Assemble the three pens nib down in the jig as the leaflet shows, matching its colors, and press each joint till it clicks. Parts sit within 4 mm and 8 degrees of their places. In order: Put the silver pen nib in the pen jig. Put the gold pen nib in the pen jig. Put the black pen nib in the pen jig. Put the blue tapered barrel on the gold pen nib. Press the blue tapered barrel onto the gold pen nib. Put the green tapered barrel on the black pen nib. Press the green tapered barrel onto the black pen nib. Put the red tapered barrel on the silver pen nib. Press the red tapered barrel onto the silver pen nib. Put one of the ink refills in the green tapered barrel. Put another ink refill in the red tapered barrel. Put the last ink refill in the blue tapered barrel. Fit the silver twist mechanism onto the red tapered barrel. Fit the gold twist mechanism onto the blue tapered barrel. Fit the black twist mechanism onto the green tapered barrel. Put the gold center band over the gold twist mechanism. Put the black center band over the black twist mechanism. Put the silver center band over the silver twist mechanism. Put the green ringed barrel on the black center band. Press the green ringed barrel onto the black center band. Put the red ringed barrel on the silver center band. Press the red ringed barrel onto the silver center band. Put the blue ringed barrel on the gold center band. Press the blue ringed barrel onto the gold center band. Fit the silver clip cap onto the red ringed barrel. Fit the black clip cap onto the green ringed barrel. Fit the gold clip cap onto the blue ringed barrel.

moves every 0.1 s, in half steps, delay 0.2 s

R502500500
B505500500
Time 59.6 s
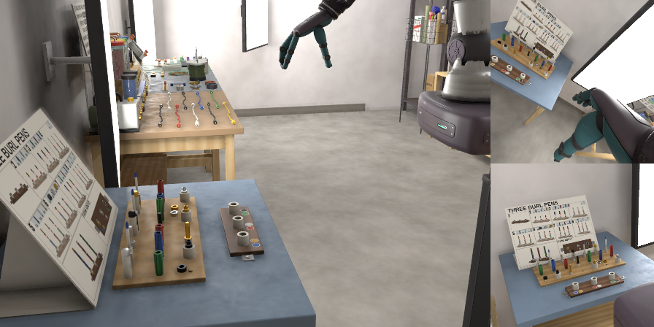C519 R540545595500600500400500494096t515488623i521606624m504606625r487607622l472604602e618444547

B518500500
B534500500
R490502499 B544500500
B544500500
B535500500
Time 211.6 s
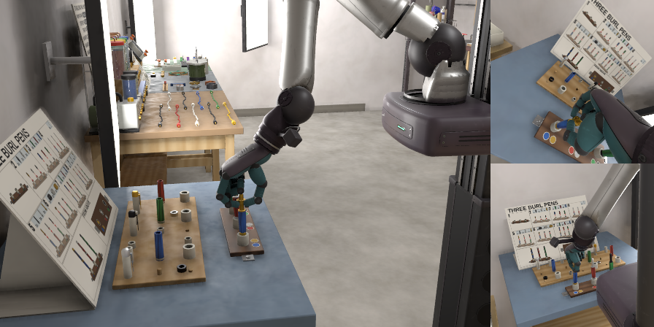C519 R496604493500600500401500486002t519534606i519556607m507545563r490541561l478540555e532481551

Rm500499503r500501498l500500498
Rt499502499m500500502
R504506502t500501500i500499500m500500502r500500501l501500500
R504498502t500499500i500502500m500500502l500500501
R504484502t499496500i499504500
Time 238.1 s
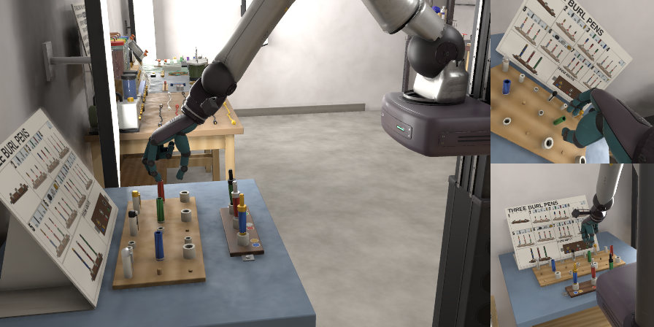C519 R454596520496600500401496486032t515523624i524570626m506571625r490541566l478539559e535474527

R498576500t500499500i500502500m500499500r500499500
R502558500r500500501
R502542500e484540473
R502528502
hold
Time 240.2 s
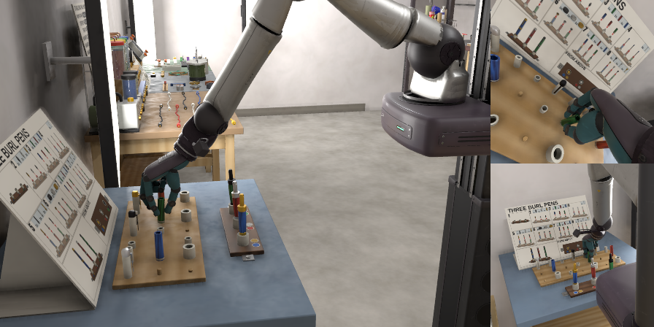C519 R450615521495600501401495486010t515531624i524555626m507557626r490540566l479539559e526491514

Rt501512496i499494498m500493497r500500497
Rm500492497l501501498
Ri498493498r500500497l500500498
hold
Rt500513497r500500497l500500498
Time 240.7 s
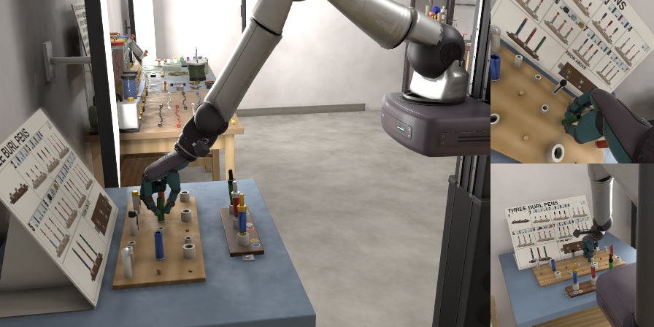C519 R450615521495600501401495486007t516535623i524555625m506557625r490540562l479540556e526491514

Rt500513496m500492497l500501498
R502496502t500514496r500501497l500501498
R500488502t500514495m500492496l500501498
R502474502t500515495m499491496
R502458502r500501499l500501499
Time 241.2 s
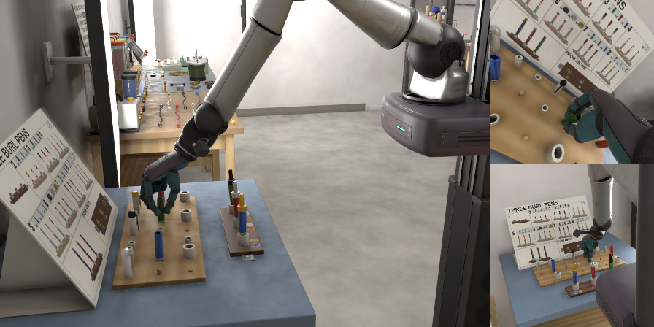C519 R450615521495600501401495486007t516534624i524555625m506557625r490540559l479540553e526491514

R512438503i498492497
R533416509e541424532
R556400517t500516494r499501499e559406535
R579396525
R597402530t499517494m500491495r499502499
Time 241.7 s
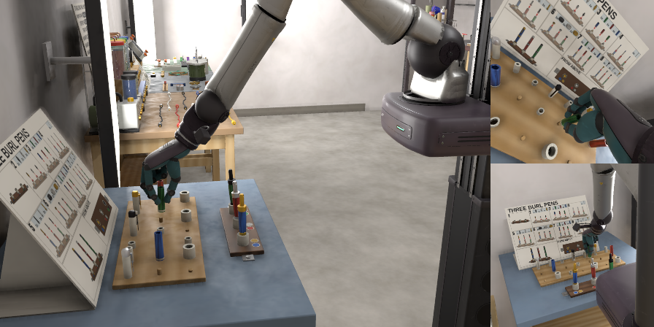C519 R451607521494600501401495486007t516535624i524555625m505557625r490542557l478542551e530484517

R607410535
R616420536e593412526
R622428539
R622442537
R611460534
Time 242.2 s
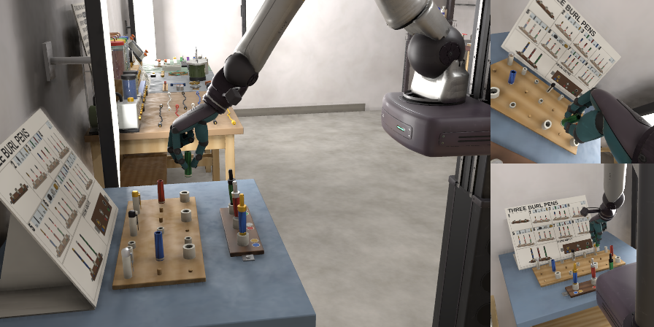C519 R469588527494600501401494486006t515535624i524555625m506557625r489543556l478542551e546465521

R591482526
R562502519
R537512511
hold
R508508501
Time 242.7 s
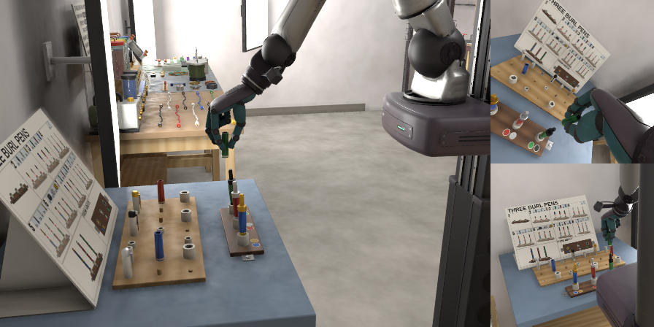C519 R488581533494600501401494486006t515535624i524555625m506557625r489543556l478542551e559455523

hold
R504500502
hold
hold
hold
R500506498502500498500
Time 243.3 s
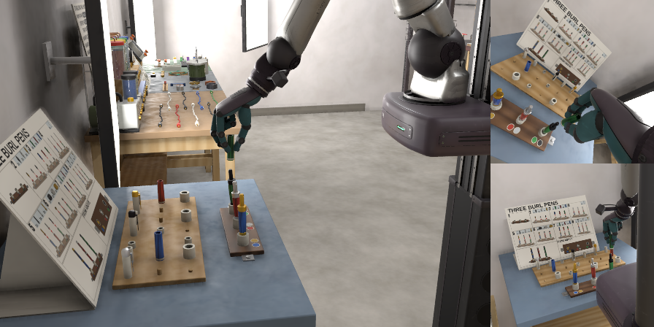C519 R490582533495600501401495486006t515535624i524555625m506557625r489543556l478542551e559455522

R497514494504500496500
R497522492503500494500
R497526494
R500524496
R502520498
R502516500e484510495
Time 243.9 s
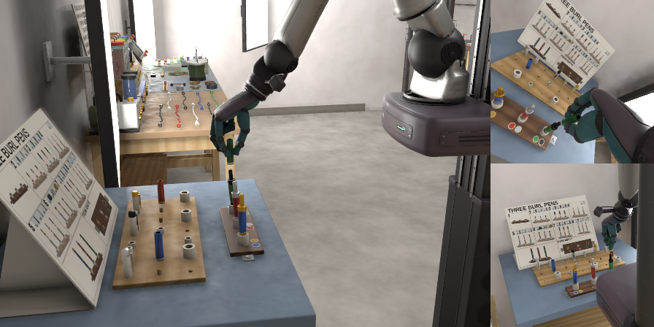C519 R490585532497600502401498486006t515535624i524555625m506557625r489543556l478542551e556457520

R502514502
R502512502t498516494
R502510504
R502506502
hold
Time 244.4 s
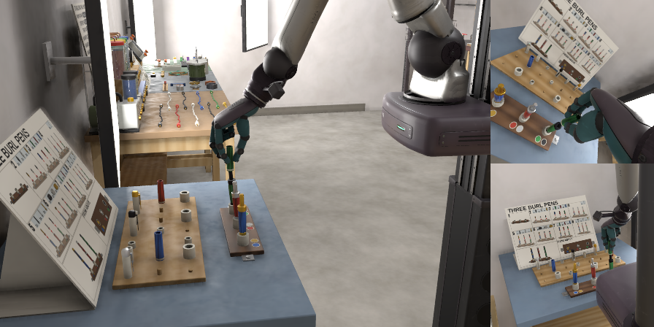C519 R490589532498600503401498486006t515535624i524555625m506557625r489543556l478542551e553459519

Rt499510497i499495499m500492497
R502500502
Ri499495498
Rt499511496
hold
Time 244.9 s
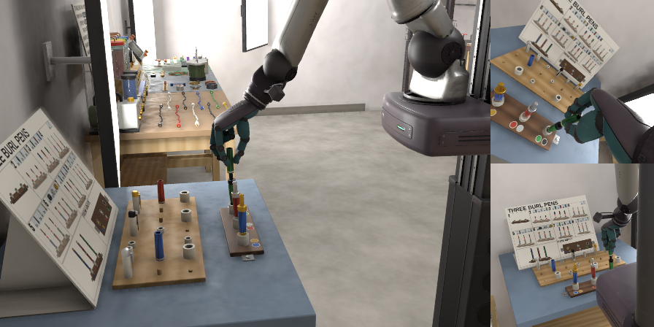C519 R490590532498600503401498486007t514535624i524555626m506557625r489543556l478542551e552460519

hold
Rt500509497i499497499m500494497
Rt500503499i500499500m500498499
Rt500499500i500501500m500501500
Rt500497500i500503500m500503500
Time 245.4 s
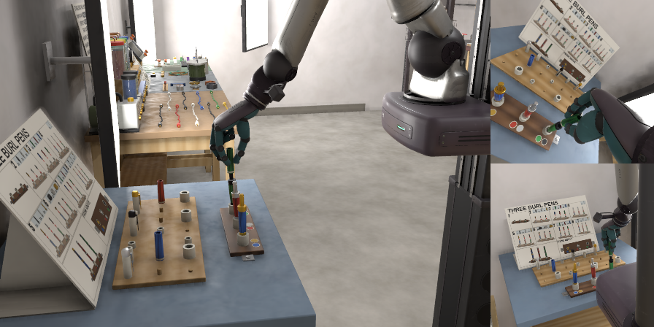C519 R490590532498600503401498486007t514534624i524554625m506557625r489543556l478542551e552460518

Rt500495500i500505500m500505500
Rt500490500i501513500m500511499r500498504l501498502
Rt501493500i500512500m500509500r500499503l501497503
Rt501497500i500508500r500498507l500499504
Rm500501500r500499504l500499503
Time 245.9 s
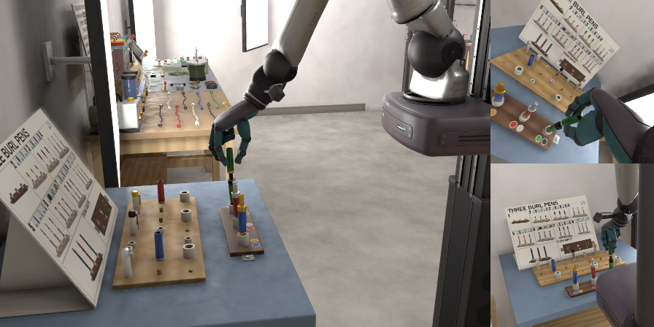C519 R490590532498600503401498486019t514528624i524561625m506563625r489543556l478541551e552460519

hold
R502498502r500500502l501500502
R502488502l501500502
R502476502r500500502
R502456502r500500502l500500502
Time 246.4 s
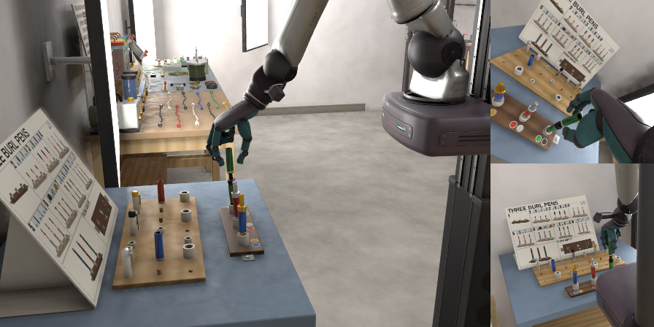C519 R490590532498600503401498486029t515525624i524569625m506569625r490541563l478539556e552460519

R504440502
R510440503l500500502
R520452504r500499501
R529472505
R531486505
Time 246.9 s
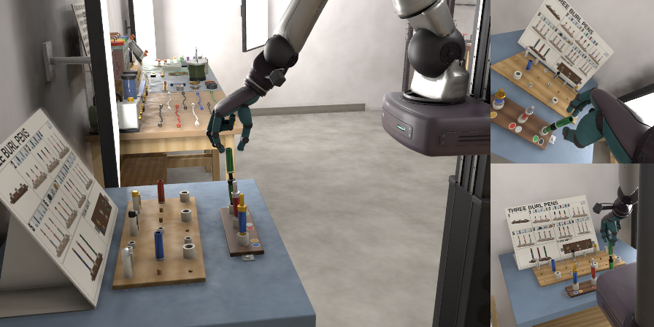C519 R491581532498600502401498486029t515525624i524569625m506569625r490541565l478539559e559455523

R524496504
R514498503
hold
hold
hold
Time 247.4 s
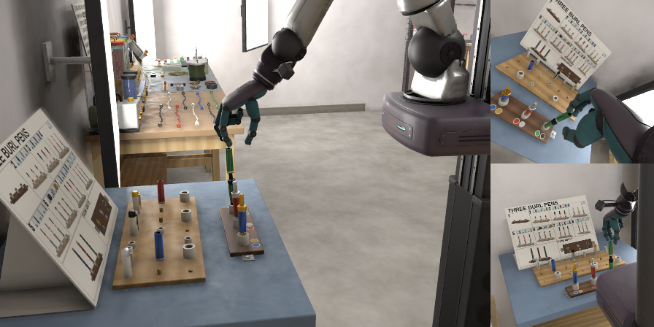C519 R495579533498600503401498486029t515525624i524569625m506569625r490540566l478539560e565452524

R500504504
R498510504
R498516504
R502518504
R504520504
R508522503m501500500
R510528503e477516488
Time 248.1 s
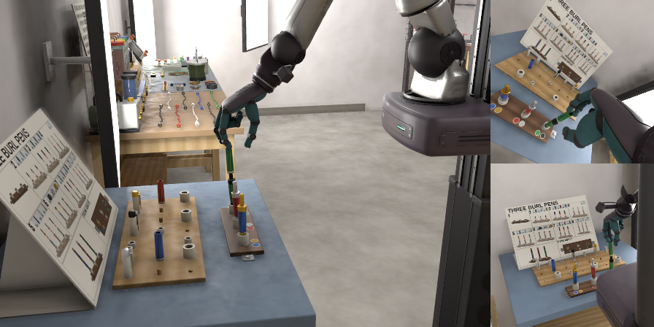C519 R494580533498600503401498486029t515525624i524569625m506569625r490540566l478539560e563453523

R510528503e477516488
R510528503502500498500e477516490
R512528503i499501501m500501501
R508524501
R508518501
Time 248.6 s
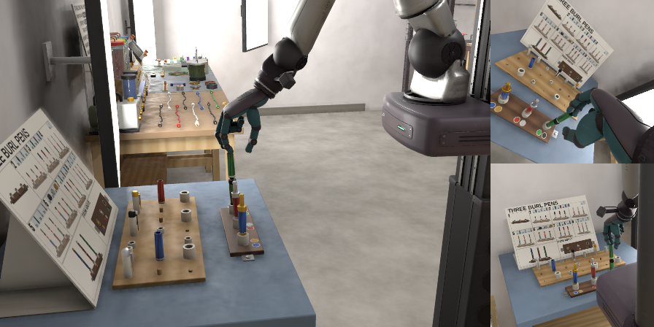C519 R495584533497600502401497486028t515525624i524567625m507568625r490540566l478539560e559455521

hold
Ri501503501
Rm500502501
R504516504i501504501
Ri501505502m500503501
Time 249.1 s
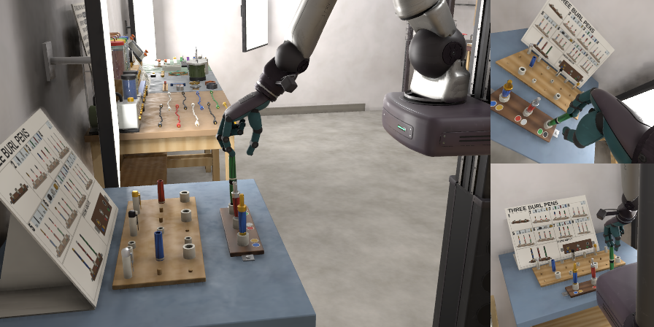C519 R496585533496600503401496486027t515525624i523566625m506567625r490540566l478539560e558456520

hold
hold
hold
Ri502504501
R506512503
R506500503
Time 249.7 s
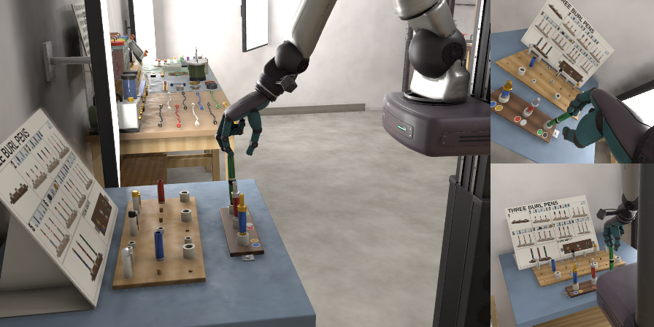C519 R495585533496600502401496486029t515525624i523568625m507570625r490540566l478539560e558456520

R504484504m499499500
R502466504i500502501
R487454507
R463456515500500500500i499497500m500499500
R434474524i499497499
